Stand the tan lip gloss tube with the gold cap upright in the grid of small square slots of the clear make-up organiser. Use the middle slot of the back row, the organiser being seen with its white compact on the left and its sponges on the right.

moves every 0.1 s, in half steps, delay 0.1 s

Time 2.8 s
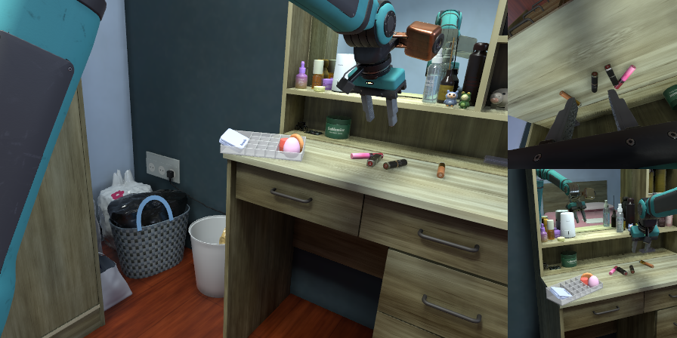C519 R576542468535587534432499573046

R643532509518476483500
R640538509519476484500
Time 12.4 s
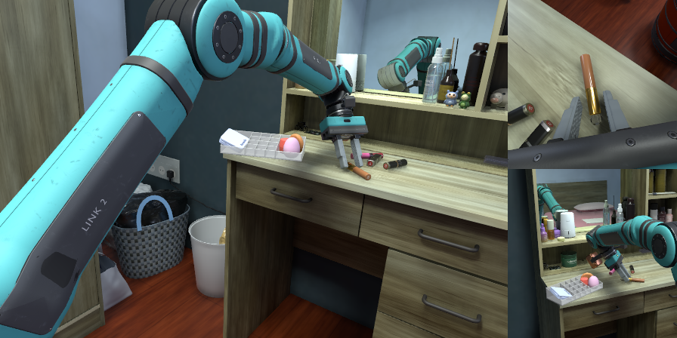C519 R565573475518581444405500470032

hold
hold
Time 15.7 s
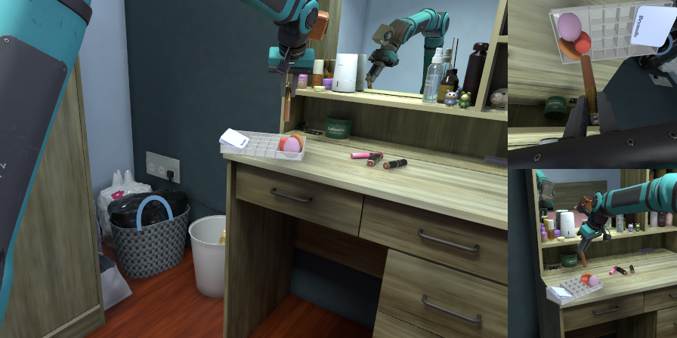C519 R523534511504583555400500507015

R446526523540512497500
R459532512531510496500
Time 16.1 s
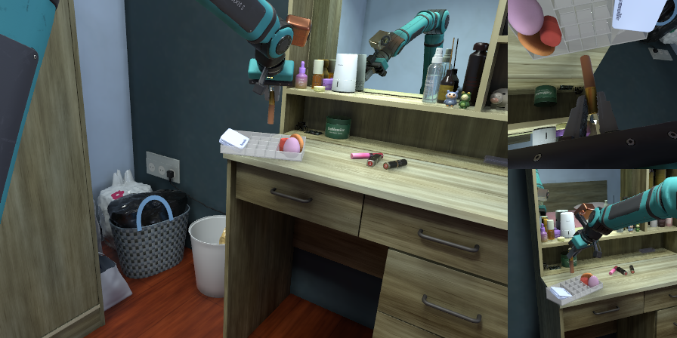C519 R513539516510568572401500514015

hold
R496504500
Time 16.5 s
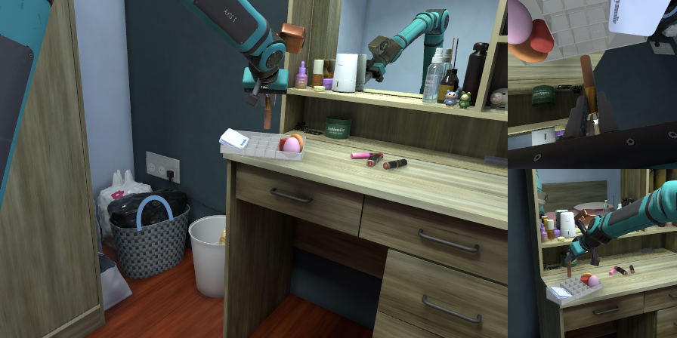C519 R512542517512565575401500516015

hold
R497506498
R497516498
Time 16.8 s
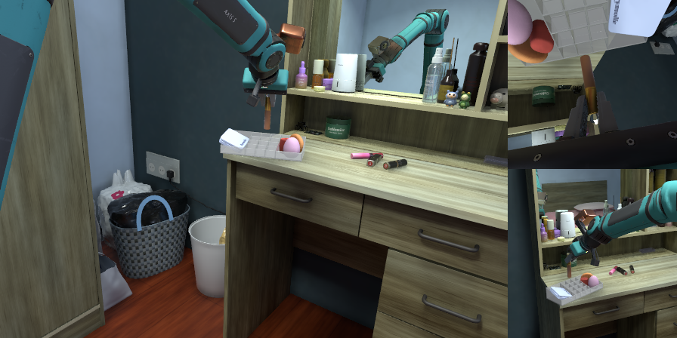C519 R512542517512565575401500516015

R497532498
R497542498
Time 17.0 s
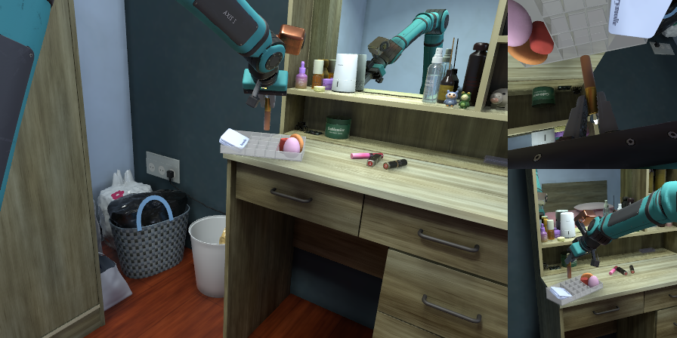C519 R511543517512565575401500516015

R498550496
R498552496
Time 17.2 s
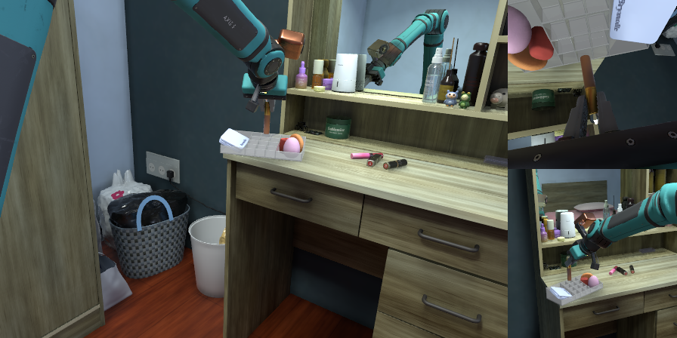C519 R511546517512565575401500516015

R499546497
R499540497
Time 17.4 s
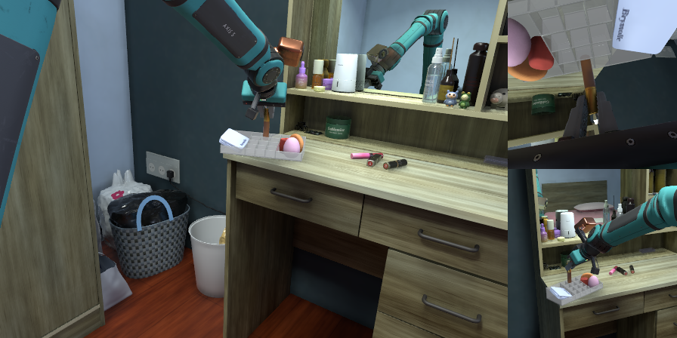C519 R511551517512565575401500516015

R499526497
hold
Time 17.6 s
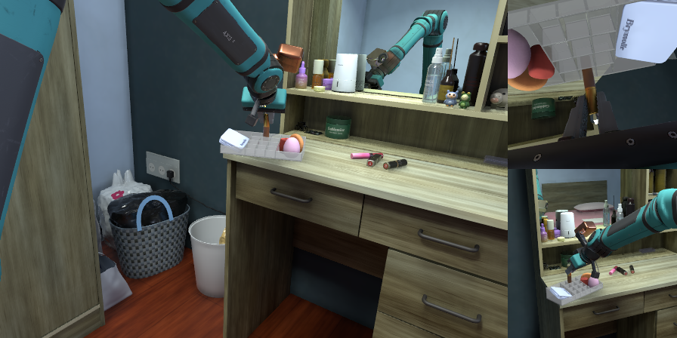C519 R511555517512565575401500516015

hold
hold
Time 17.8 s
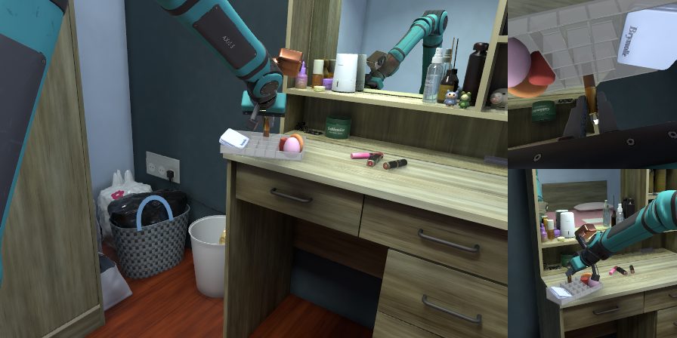C519 R511557517512565575401500516015

hold
R498496499500500500525
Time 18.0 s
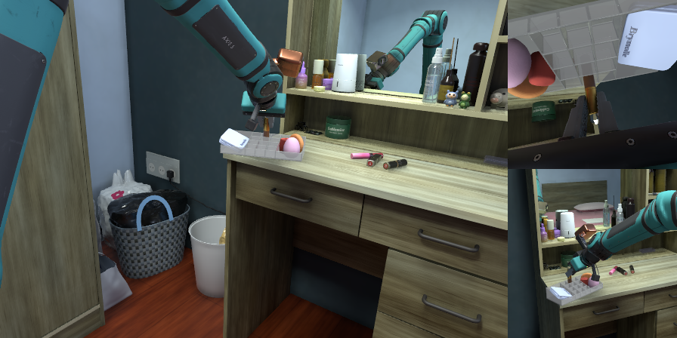C519 R511557517512565575401500516015

hold
hold
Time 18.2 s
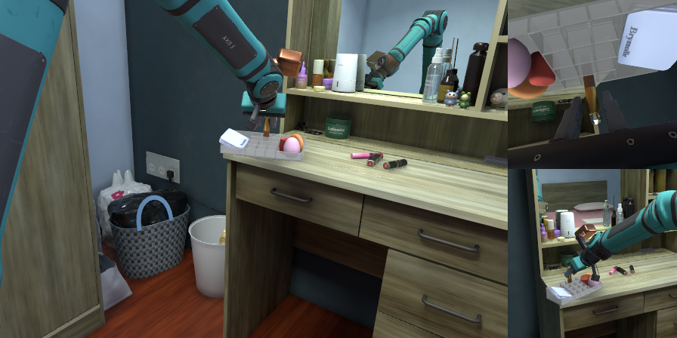C519 R511557517512565575401500516040

hold
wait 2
R495480481
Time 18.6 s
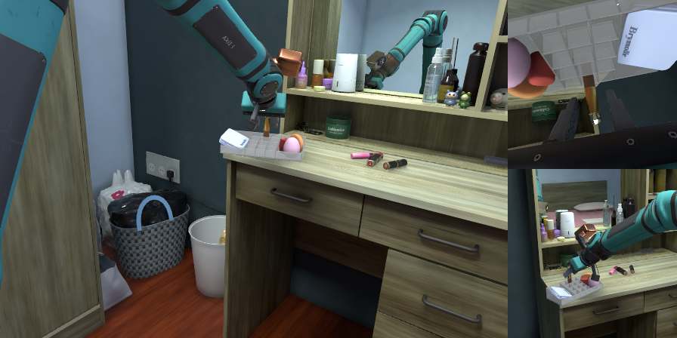C519 R511557517512565575401500516040

R493462462
R489434442
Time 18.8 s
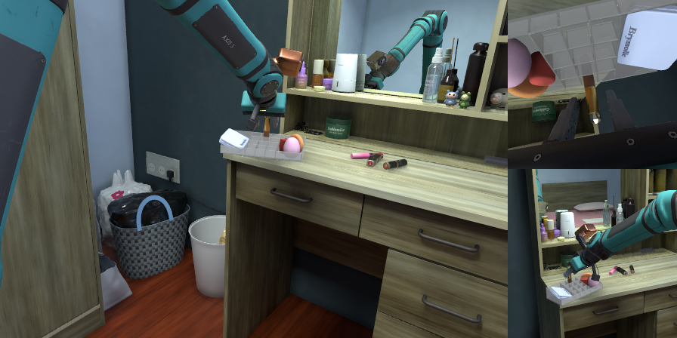C519 R511556516512565575401500516040

R488412432
R489398427
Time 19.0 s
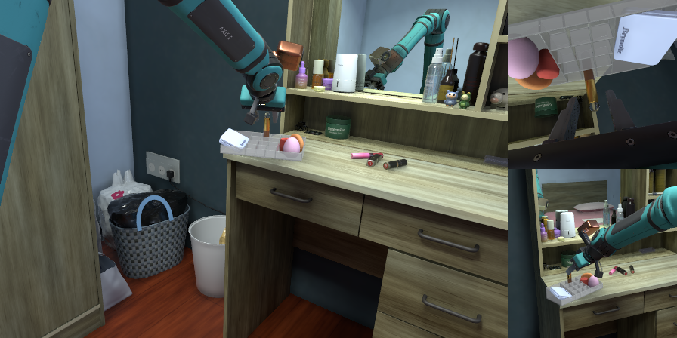C519 R510551511512564575401500516040

R489390430
R491394435
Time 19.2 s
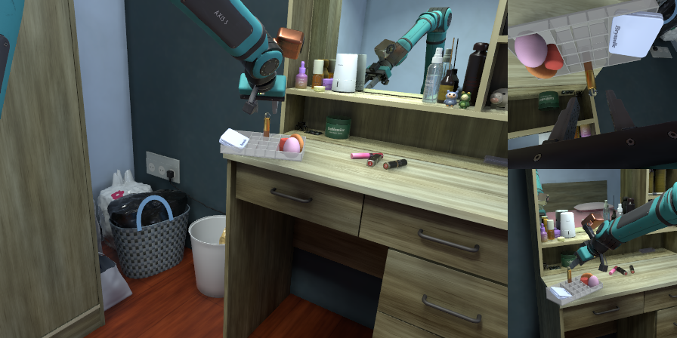C519 R509543505512564576401500516040

R492408445
R493438462
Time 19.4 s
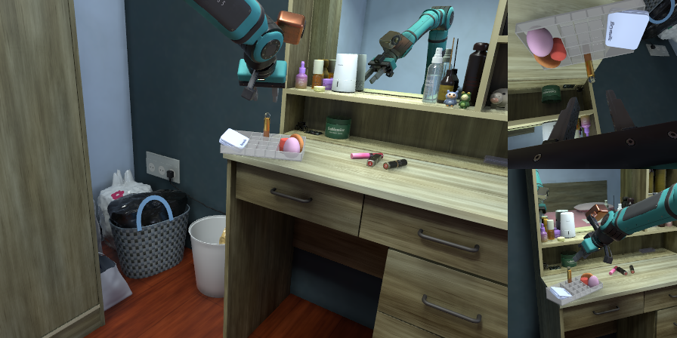C519 R509534500512565575401500516040

hold
R498486492
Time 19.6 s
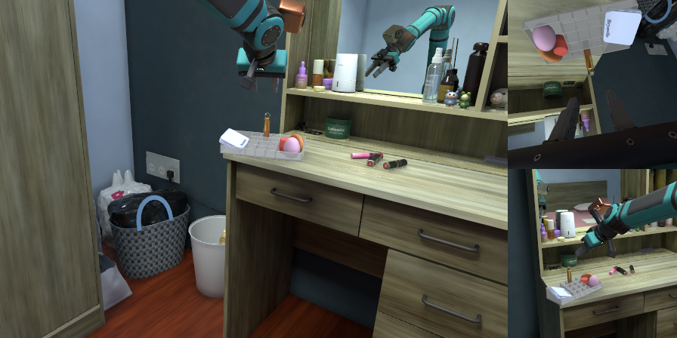C519 R508530498512565575401500516040

hold
hold
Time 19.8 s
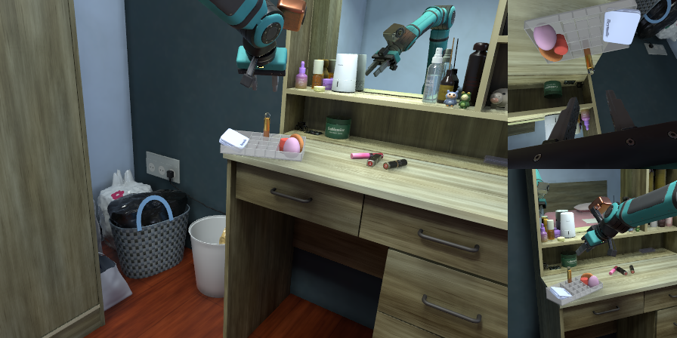C519 R508529497512565575401500516040

hold
hold
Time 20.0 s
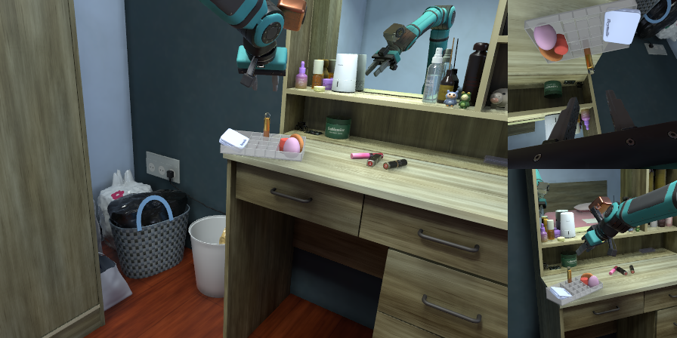C519 R508529497512565575401500516040

hold
hold
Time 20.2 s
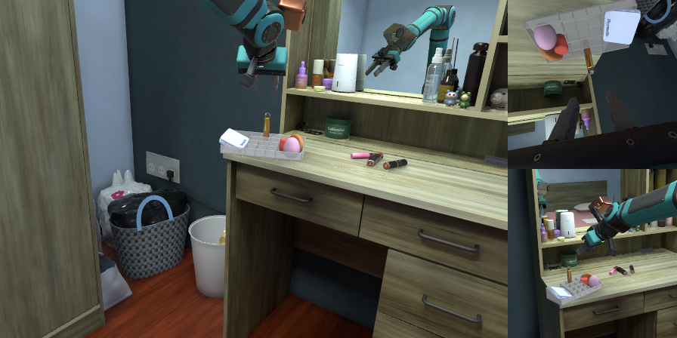C519 R508529497512565575401500516040

hold
hold
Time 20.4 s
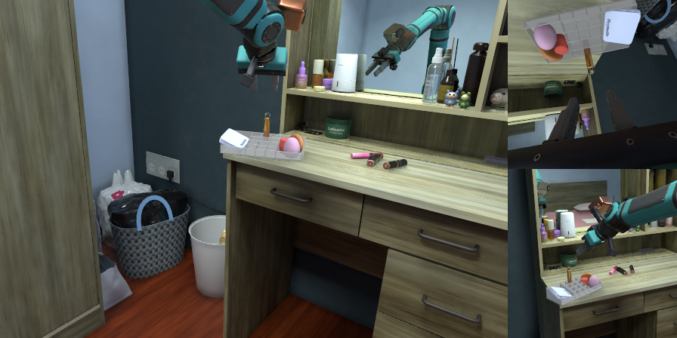C519 R508529497512565575401500516040

hold
hold
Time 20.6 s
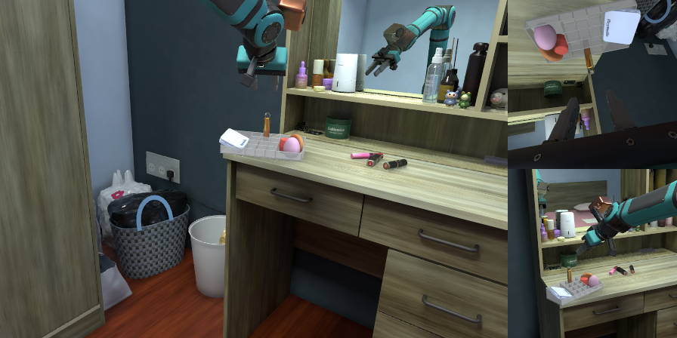C519 R508529497512565575401500516040

done
